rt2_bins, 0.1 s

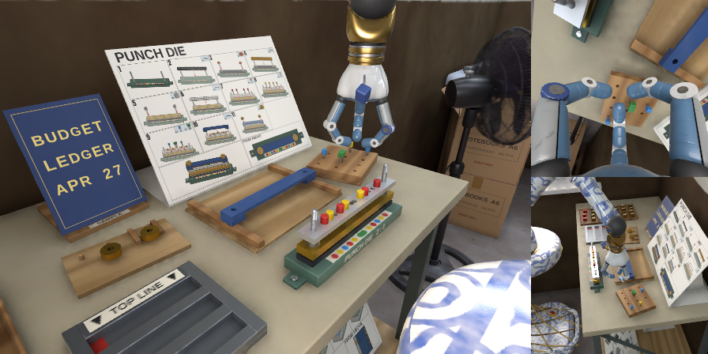R 478 -240 892, 0 1 -100, 100 3 0, 22, tips 0 -19 133, 17 9 133, -16 9 133. Base. Camera 158 301 1126, 65 -61 -44, -69 -72 -2

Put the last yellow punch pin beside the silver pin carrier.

0 139 114 125 128 128 128 216 128 128 128 128 128 128 128 128 128 128 128 128
